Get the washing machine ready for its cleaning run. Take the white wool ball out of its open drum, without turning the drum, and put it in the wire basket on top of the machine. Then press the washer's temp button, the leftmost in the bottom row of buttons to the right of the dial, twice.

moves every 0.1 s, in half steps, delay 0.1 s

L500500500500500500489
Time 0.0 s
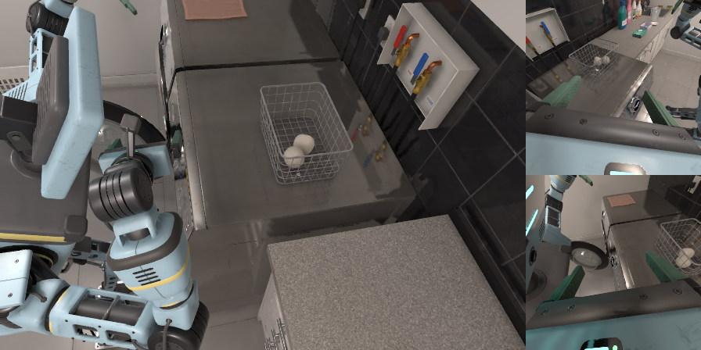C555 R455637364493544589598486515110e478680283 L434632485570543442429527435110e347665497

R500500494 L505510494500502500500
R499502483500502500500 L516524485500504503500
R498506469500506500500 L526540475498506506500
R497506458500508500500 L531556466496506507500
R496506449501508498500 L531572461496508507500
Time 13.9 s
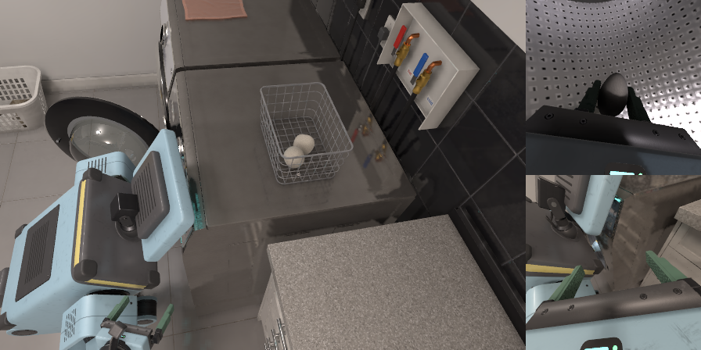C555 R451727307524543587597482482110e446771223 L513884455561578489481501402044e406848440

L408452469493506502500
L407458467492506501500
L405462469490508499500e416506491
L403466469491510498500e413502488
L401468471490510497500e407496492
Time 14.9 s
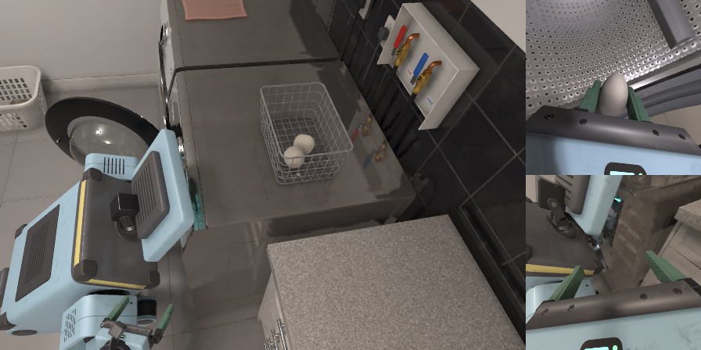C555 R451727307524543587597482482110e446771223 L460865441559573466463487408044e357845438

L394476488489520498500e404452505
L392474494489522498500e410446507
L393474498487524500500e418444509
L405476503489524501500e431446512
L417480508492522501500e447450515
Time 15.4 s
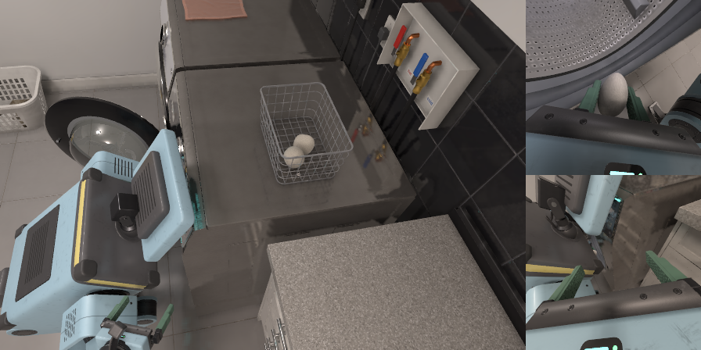C555 R451727307524543587597482482110e446771223 L433858439551568447445478419044e334831439

L434484509494520500500e463462513
L451488508496516502500
L475494505
hold
hold
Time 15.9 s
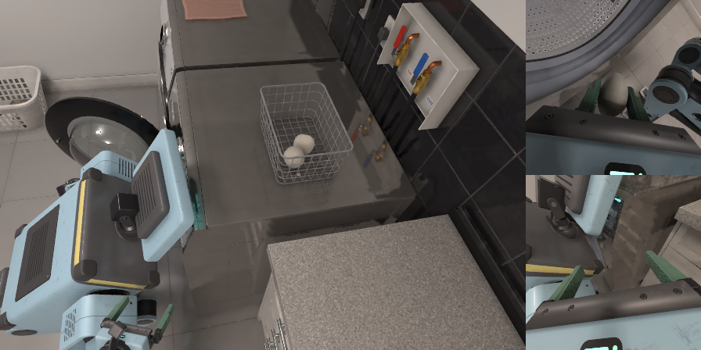C555 R451727307524543587597482482110e446771223 L422855440544567440437476426044e328825441

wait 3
R500496500 L500496500
R500490500e494488498 L500490500e494482513
R497482500e491480498 L499482502e490468521
R497474500e491474498 L499474502e492464519
R498466499e489466498 L500466500e491462516
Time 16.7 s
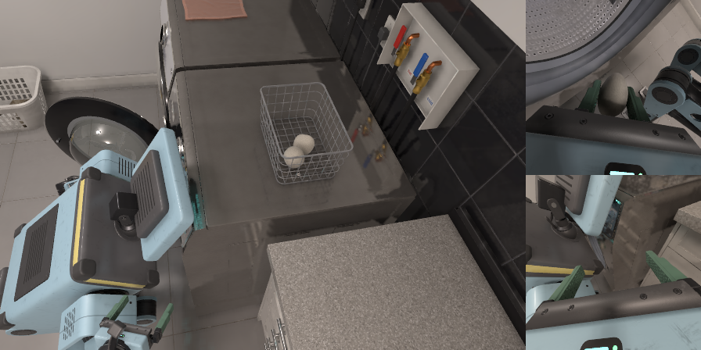C555 R450724307524543587597482482110e444767223 L422852441544567440437476426044e326820444

R500458500498500499500e485458495 L500458500e493456518
R497452500e481450494 L500452500501500498500e493452518
R497446500501500498500e475446492 L500446500e492450519
R498450499e478450495 L500450500e493454518
R500456500e485456495 L500456500e497458513
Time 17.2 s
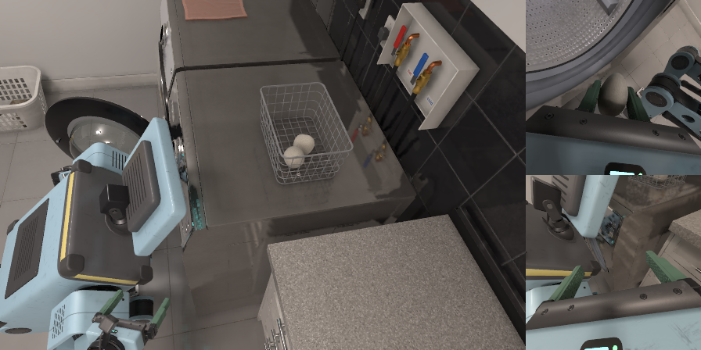C555 R450711307524543587597481482110e439754221 L422840440544567441437477426044e324807449

R500460500e491458498 L500460500e497460510
R500462500e494462500 L500462500e498460509
R498460499e494460500 L500462500e498458509
R500458500e493458499 L500458500e497456510
R500460500e493458499 L500458500e498458509
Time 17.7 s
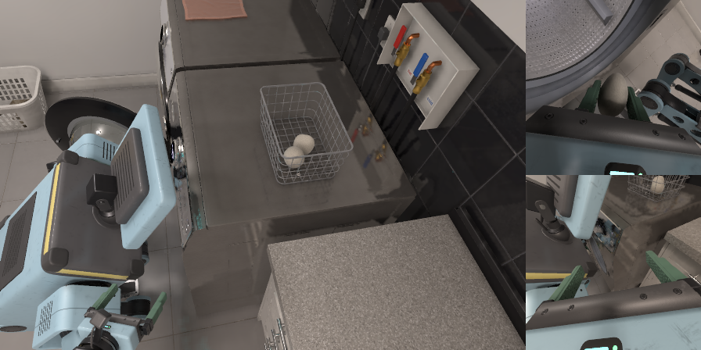C555 R450700306524542587597481482110e436743221 L422829440544567441437477426044e323796452

R500458500e491458498 L500458500e498458509
R500460500e493458499 L502458501e498458509
R500458500e491456498 L500458500e498456509
R500458500e493458499 L500458500e498456509
R500456500e491454498 L500458500e498456509
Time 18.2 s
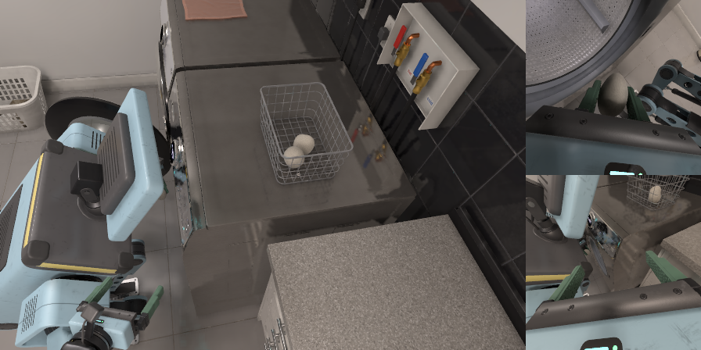C555 R450689307524542587597481482110e434731220 L422817440544567441437476426044e323785454

R502458501e493456499 L502458501e498458509
R502460501e493458499 L502460501e498458509
R500460500e491456498 L500458500e498458509
R500460500e490456497 L498458499e496458507
R501460498e491458498 L500462500e498460506
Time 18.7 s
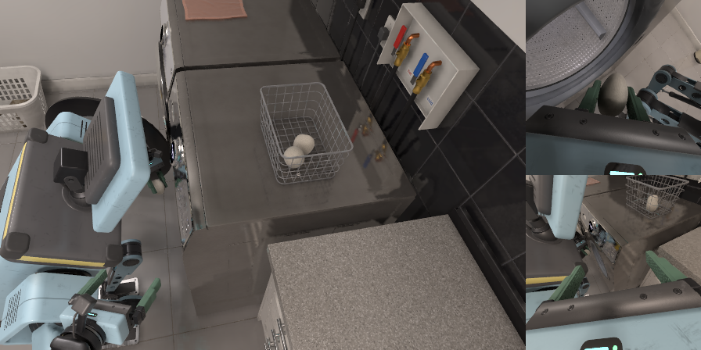C555 R450677307524542587597481482110e431719220 L422806441544567441437476426044e322773457

R503460500e491456498 L500460500e499460507
R502460501e491458498 L500460500e499460507
R500460500e490456497 L500460500e498458509
R500458500e487454497 L500460500e498458509
R500458500e487454497 L500458500e499460507
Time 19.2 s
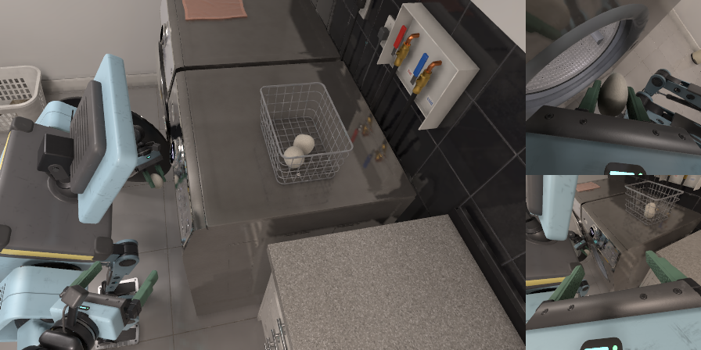C555 R450666307525542587597481482110e428707219 L422795441544567441437476426044e322762459

R500460500e490456497 L500460500e499460507
R500460500e487454497 L500458500e499458510
R502462501e490456497 L500460500e499460507
R500460500e487454497 L500458500e499460507
R501460498e490456497 L500462500e499460507
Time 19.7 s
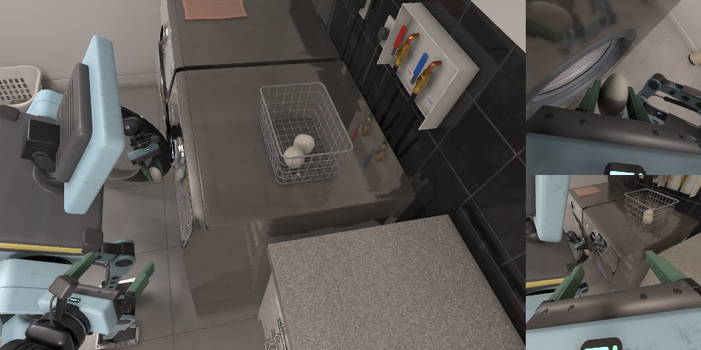C555 R450656307524543587597481482110e425695218 L422784441544567441437476426044e322751461

R501460498e487454497 L500460500e499458510
R502462501e490456497 L500462500e499458510
R500464500e493460499 L500464500e501458508
R500470500e506470502 L500470500e500460506
R502478501e510480503 L500476500e500464506
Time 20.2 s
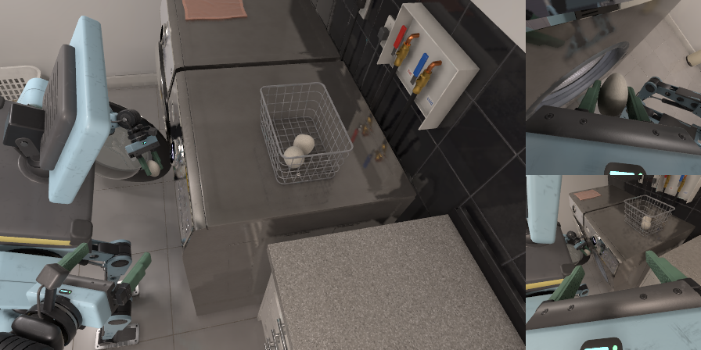C555 R450645307525542587597481482110e423685217 L422774441544567440437476426044e321740463

R502486501499500502500e504484501 L500486500e499474507
R501492498e497488500 Le499484507
R500496500e495496496 L497498500499500502500
Re496498499
hold
